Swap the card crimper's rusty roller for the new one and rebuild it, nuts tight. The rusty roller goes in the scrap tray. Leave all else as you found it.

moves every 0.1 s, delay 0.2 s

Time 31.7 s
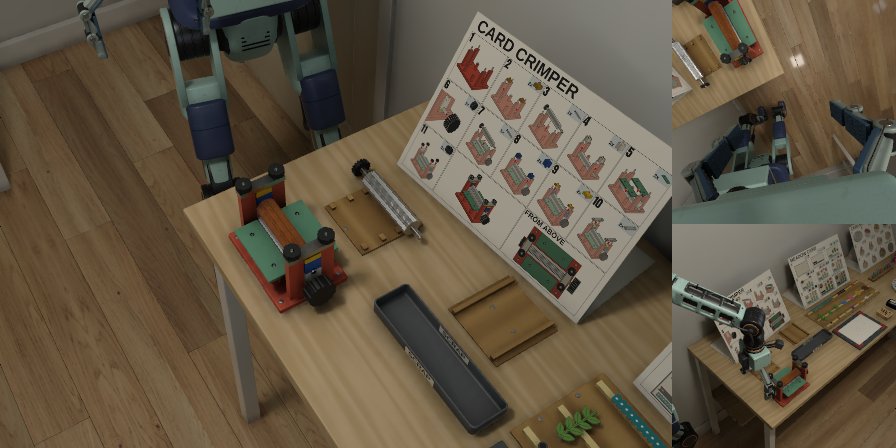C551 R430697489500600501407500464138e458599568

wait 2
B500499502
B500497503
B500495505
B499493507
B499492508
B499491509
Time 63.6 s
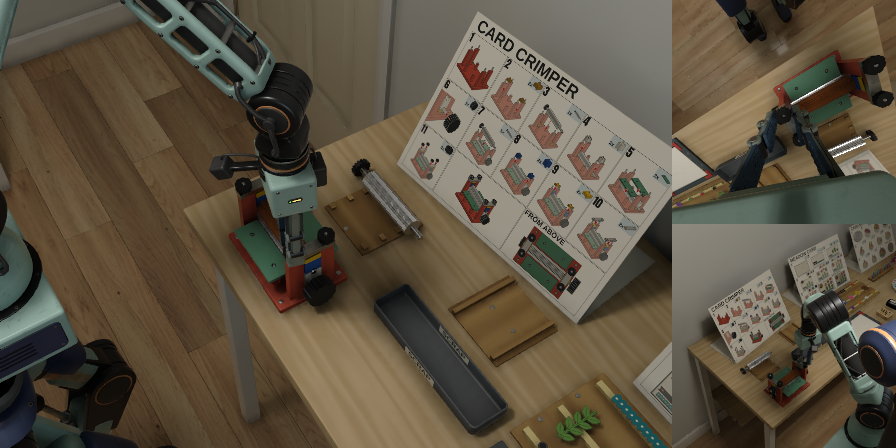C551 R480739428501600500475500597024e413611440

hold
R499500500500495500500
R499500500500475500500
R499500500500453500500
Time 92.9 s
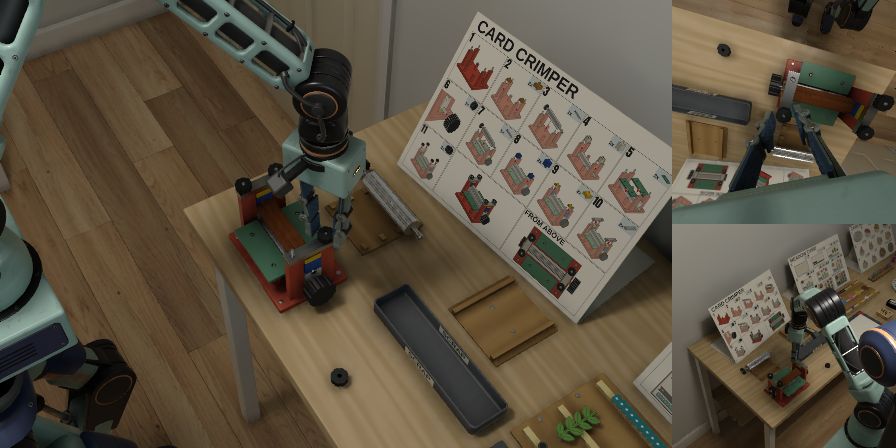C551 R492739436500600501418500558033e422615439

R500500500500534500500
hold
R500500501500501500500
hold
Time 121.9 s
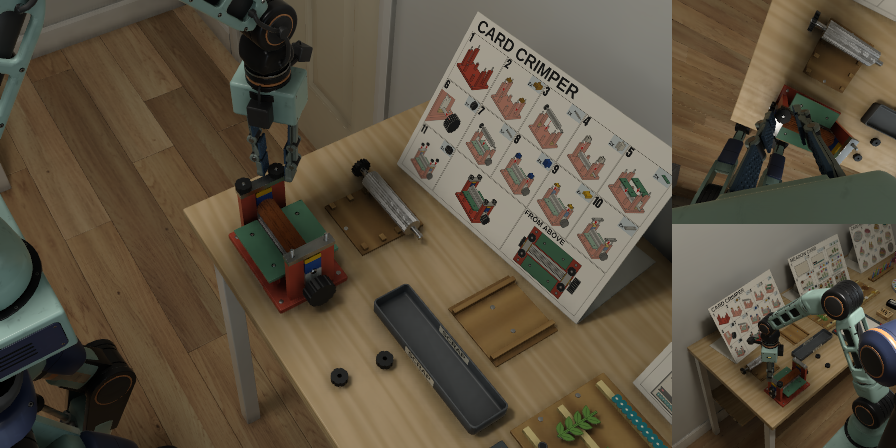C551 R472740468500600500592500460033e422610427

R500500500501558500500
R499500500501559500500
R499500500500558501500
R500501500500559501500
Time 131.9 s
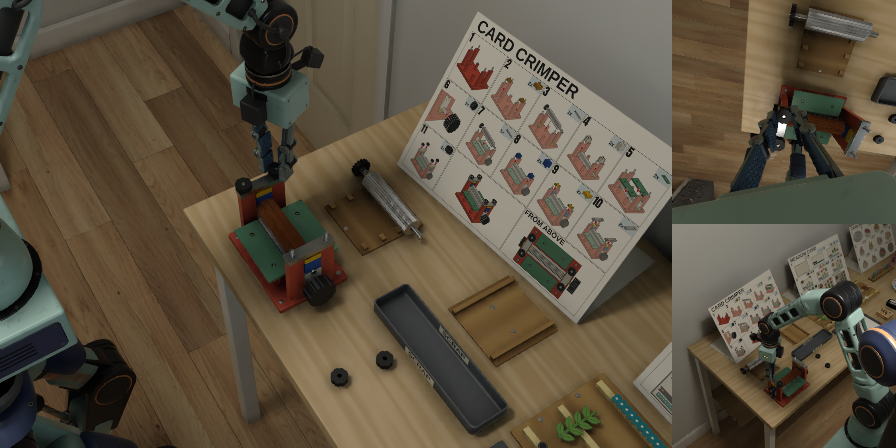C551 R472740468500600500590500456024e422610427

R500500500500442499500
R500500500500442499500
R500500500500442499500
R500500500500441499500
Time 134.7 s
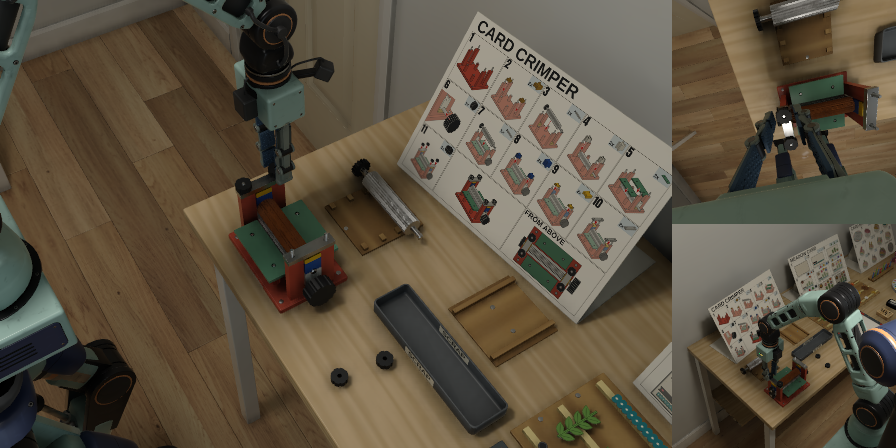C551 R472739468500600500546500411033e419610431

R500500500500559501500
R500500500500558501500
R500500500500558500500
R499500500500558500500
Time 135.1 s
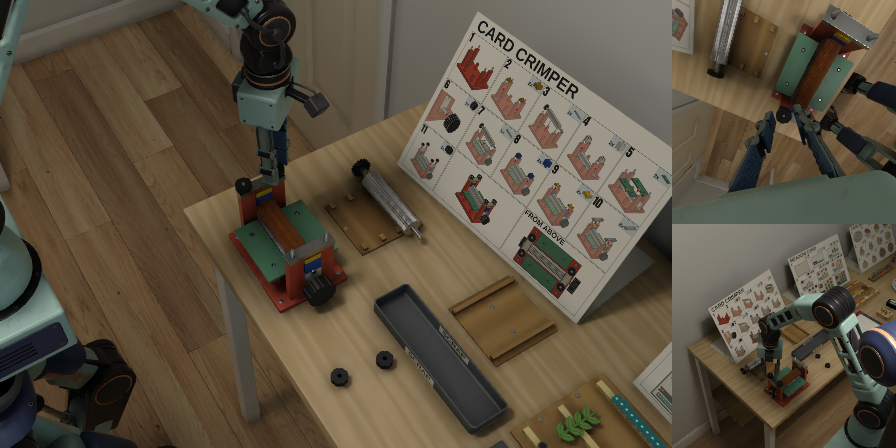C551 R472739468499600500459500409033e416610436

R500500500501558500500
R500500500501559500500
R500500500500558501500
R500501500500558501500
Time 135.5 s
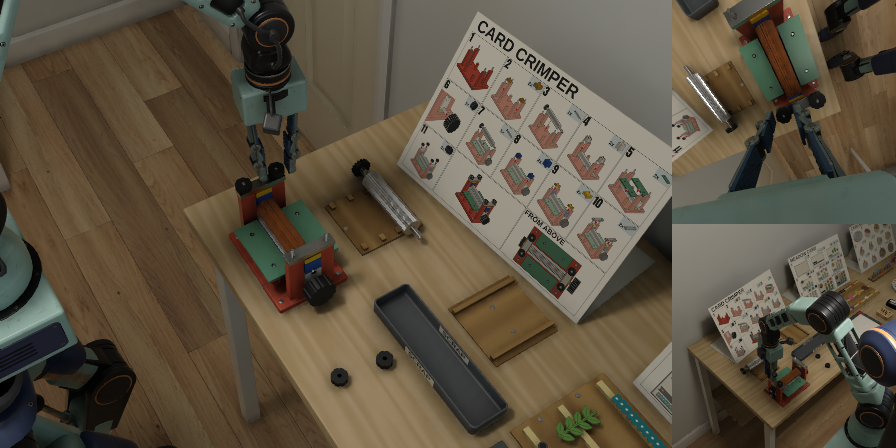C551 R472739468500600501403500475033e412611441

R501501500500557500500
R500500499500545500467
R499500500500521500500
R500500500
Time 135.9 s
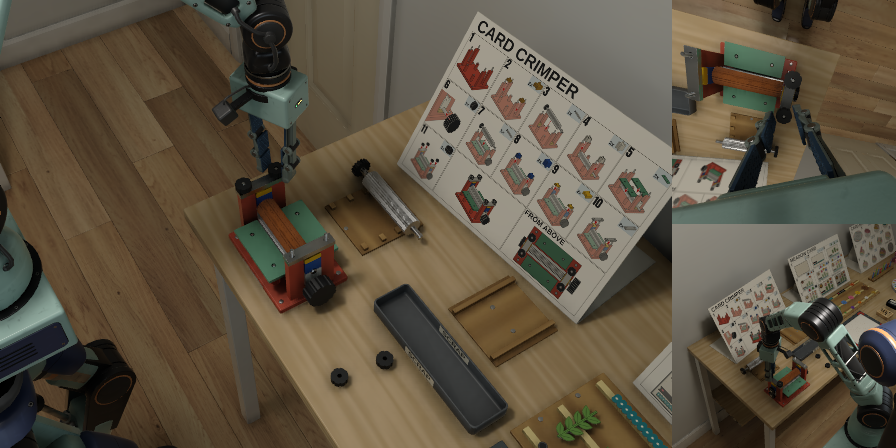C551 R472740468500600501420500560033e408613448

hold
hold
hold
R500500500500487500500
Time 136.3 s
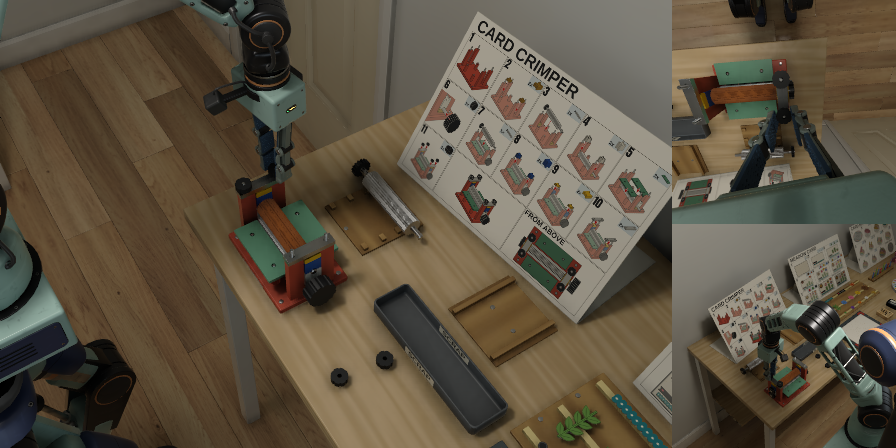C551 R472739468500600500432500574024e407613449

R500500500500463500500
R500500500499446500500
R500500500499442499500
R500500500500442499500
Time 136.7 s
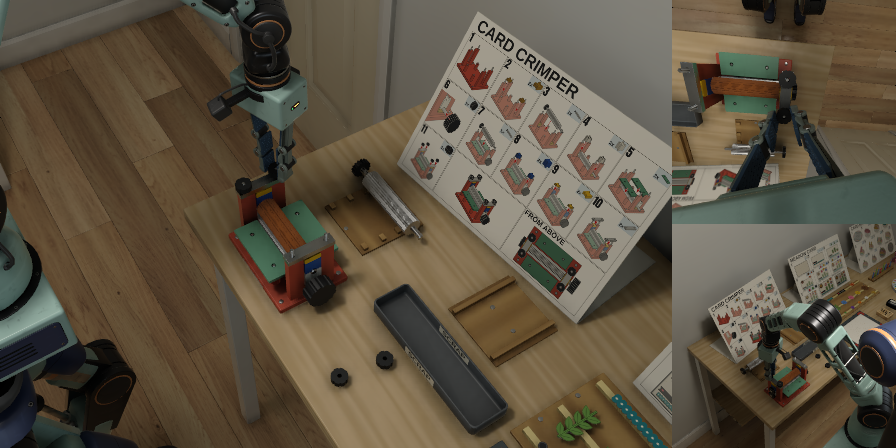C551 R472739468500600501416500554024e408612447

R500500500500441499500
R500500500500441499500
R500500500500441499500
R500500500500442499500
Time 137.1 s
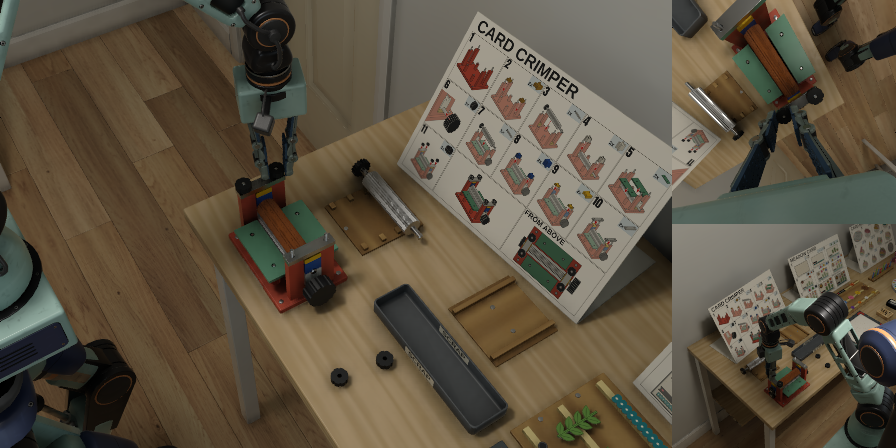C551 R472740468500600500405499468024e412611441

R500500500500443500500
R500500500500442500500
R500500500500442500500
R500500500500442500500
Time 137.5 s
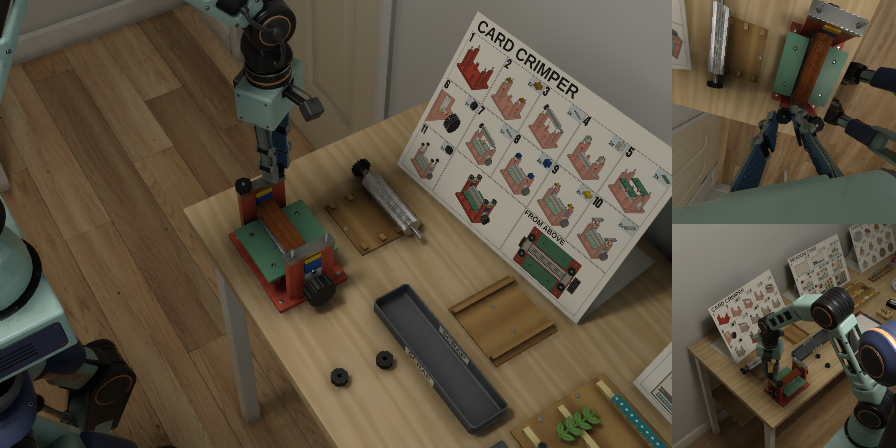C551 R472740468500600500466499406024e416610436

R500500500500441500500
R500500500500441499500
R500500500500441499500
R500500500499441499500
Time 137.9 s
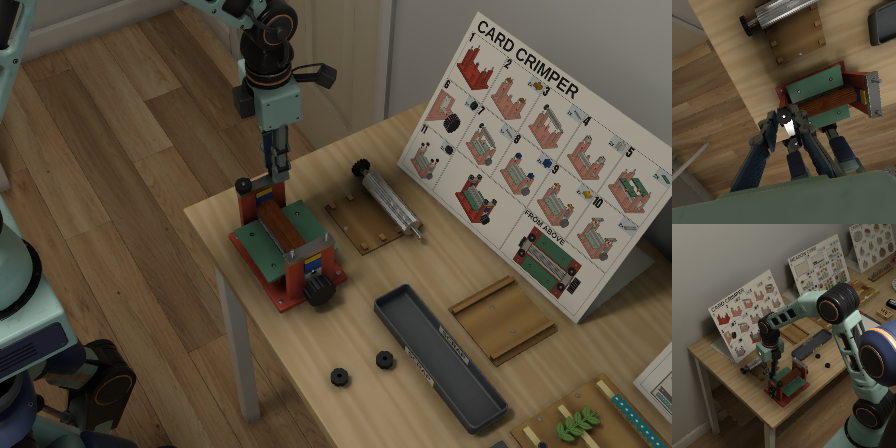C551 R472739468499600500552500415024e420610430

R500500500499441499500
R500500500499442499500
R500500500500440499500
R500500500500442499500
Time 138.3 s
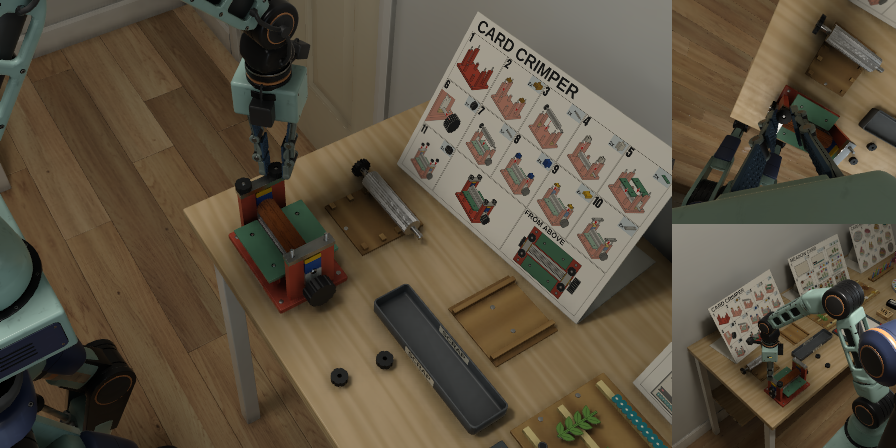C551 R472739468499600500599501487024e423610425

R500500500500442499500
R500500500500441499500
R500500500500441499500
R500500500500454499500
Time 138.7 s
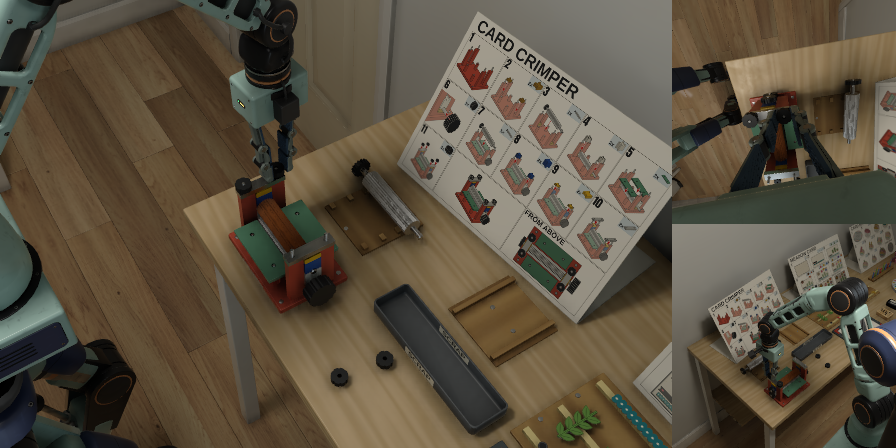C551 R472739468500600499572501570024e427611420

R500500500500479500500
R500500500500495500500
hold
hold
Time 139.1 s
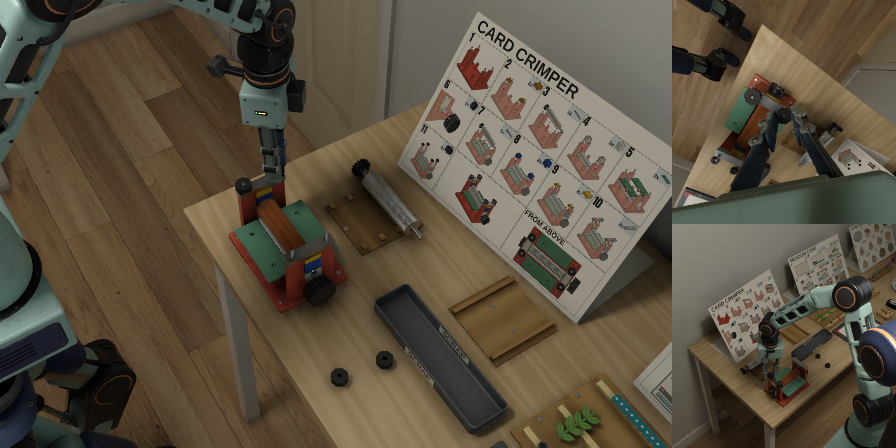C551 R472739468500600500516500599024e430612416

R500500500500500500510
R500500500500500500509
hold
hold
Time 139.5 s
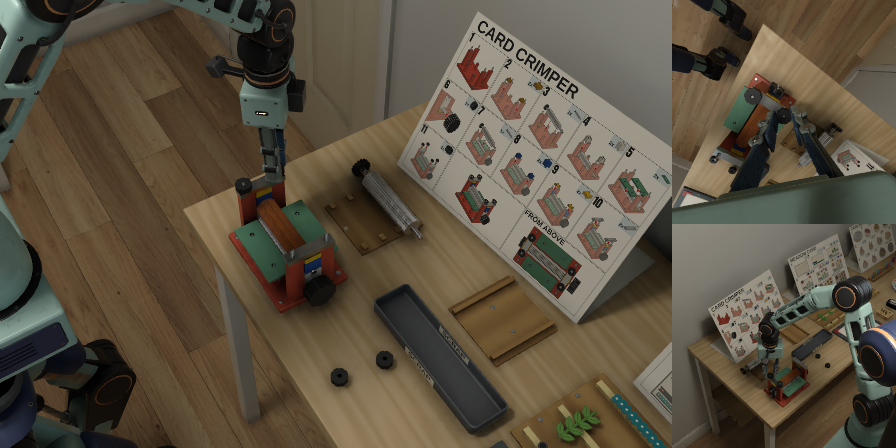C551 R472739468500600500515500599026e430612416

R500500500500514500500
R500500500500537500500
R500500501501553500500
R500499500501558500500
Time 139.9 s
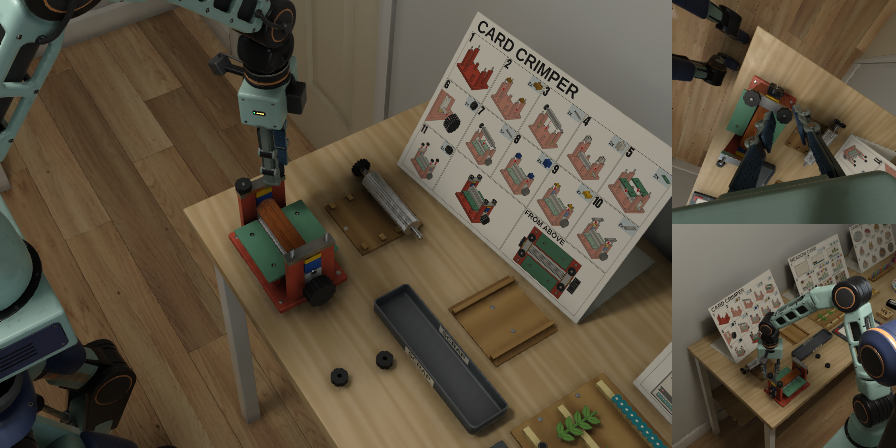C551 R472739468500600500531500595033e429612417

R500500499500559501500
R500500500500557501500
R500500500500557500500
R500499500500559500500
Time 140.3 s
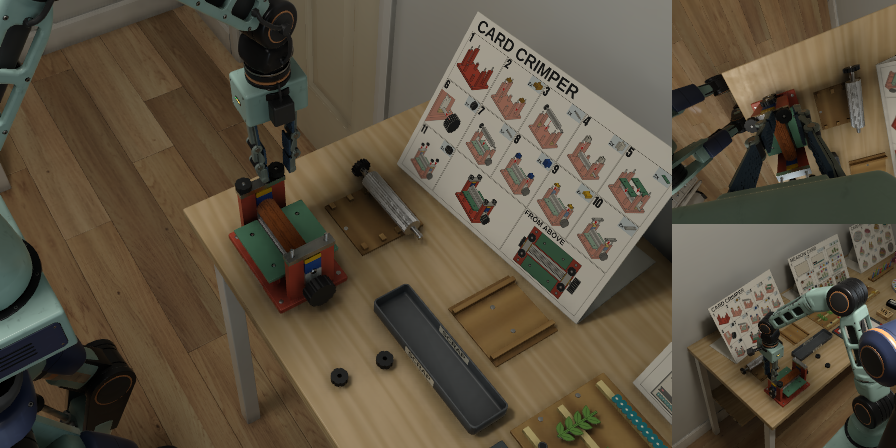C551 R472739468500600500593500537033e426610422

R500500500501559500500
R500501500501557500500
R499500500500557501500
R500500500500558501500
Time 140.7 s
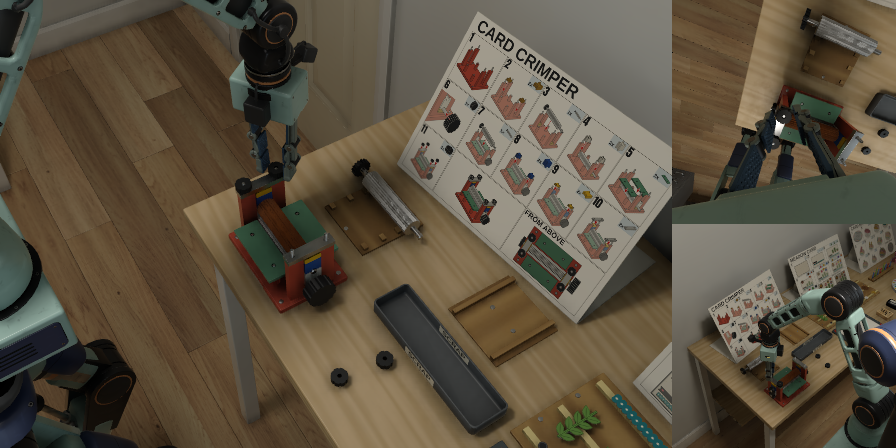C551 R472739468500600500587500451033e422610427

R500500500500558500500
R500500500500558500500
R500500500500557500500
R500500500500557500500
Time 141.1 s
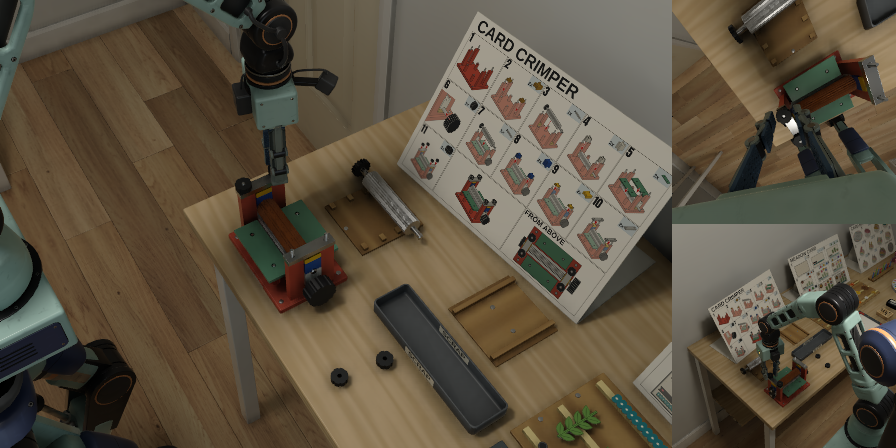C551 R472739468500600500516500401033e418610432

R500500500501557500500
R500500500501558501500
R500501500500558501500
R500500500500559500500
